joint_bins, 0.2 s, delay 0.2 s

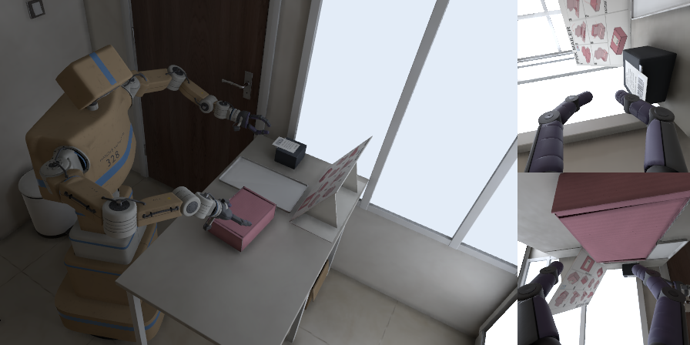R joints 101 35 -104 85 -33 7 6, 583 -120 149, 45 59 -67, -78 63 4, 95, tips 0 -64 147, 0 47 147. L joints 63 66 -88 83 21 -2 75, 630 430 154, 97 -23 -11, -8 13 -99, 30, tips 0 23 146, 0 -23 147. Torso joints 420. Base. Camera 691 -1168 1297, -3 75 -66, 99 13 10

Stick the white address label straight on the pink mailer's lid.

128 127 128 127 128 128 128 178 128 128 128 128 126 128 126 126 129 124 131 130 128 60 128 128 128 128 128 128 128 128 128 128
